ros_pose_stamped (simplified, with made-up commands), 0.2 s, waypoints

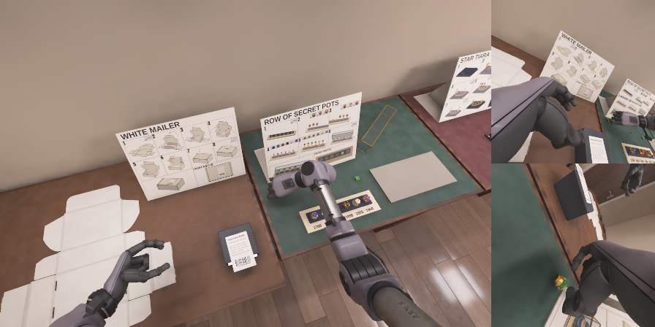R 536 -244 41, 49 9 -87, -19 98 0, 18, tips 15 23 108, 23 69 110, 5 43 74, -11 40 66, -27 38 60. L 369 170 237, 8 -90 -43, -95 -20 23, 48, tips 15 -16 124, 23 -78 126, 5 -78 125, -11 -40 66, -27 -37 59. Base. Head -17 60. Camera 223 -20 877, 47 -15 -87, -30 -96 0
right_pose: {position: {x: 0.5358, y: -0.2441, z: 0.0408}, orientation: {x: -0.092, y: 0.962, z: 0.023, w: 0.256}}
right_gripper: {position: 0.0180}
right_thumb: {thumb_x: 0.0151, thumb_y: 0.0233, thumb_z: 0.1081}
right_index: {index_x: 0.0229, index_y: 0.0692, index_z: 0.1098}
right_middle: {middle_x: 0.0050, middle_y: 0.0434, middle_z: 0.0741}
right_ring: {ring_x: -0.0113, ring_y: 0.0401, ring_z: 0.0657}
right_little: {little_x: -0.0271, little_y: 0.0378, little_z: 0.0595}
left_pose: {position: {x: 0.3687, y: 0.1703, z: 0.2371}, orientation: {x: 0.693, y: -0.485, z: 0.345, w: 0.407}}
left_gripper: {position: 0.0478}
left_thumb: {thumb_x: 0.0153, thumb_y: -0.0157, thumb_z: 0.1244}
left_index: {index_x: 0.0233, index_y: -0.0785, index_z: 0.1255}
left_middle: {middle_x: 0.0050, middle_y: -0.0785, middle_z: 0.1254}
left_ring: {ring_x: -0.0113, ring_y: -0.0402, ring_z: 0.0657}
left_little: {little_x: -0.0270, little_y: -0.0375, little_z: 0.0594}
base: {forward: 0.0000, left: 0.0000, turn_left: 0.000}
head: {pan: -0.300, tilt: 1.050}

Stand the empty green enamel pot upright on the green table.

right_pose: {position: {x: 0.5376, y: -0.2430, z: 0.0333}, orientation: {x: -0.097, y: 0.961, z: 0.024, w: 0.256}}
right_gripper: {position: 0.0181}
right_thumb: {thumb_x: 0.0152, thumb_y: 0.0236, thumb_z: 0.1081}
right_index: {index_x: 0.0225, index_y: 0.0688, index_z: 0.1097}
right_middle: {middle_x: 0.0050, middle_y: 0.0434, middle_z: 0.0742}
right_ring: {ring_x: -0.0114, ring_y: 0.0402, ring_z: 0.0655}
right_little: {little_x: -0.0272, little_y: 0.0375, little_z: 0.0591}
left_gripper: {position: 0.0480}
left_thumb: {thumb_x: 0.0154, thumb_y: -0.0155, thumb_z: 0.1244}
left_index: {index_x: 0.0235, index_y: -0.0785, index_z: 0.1255}
left_ring: {ring_x: -0.0114, ring_y: -0.0402, ring_z: 0.0658}
left_little: {little_x: -0.0270, little_y: -0.0372, little_z: 0.0593}
base: {forward: 0.0000, left: -0.0001, turn_left: 0.000}
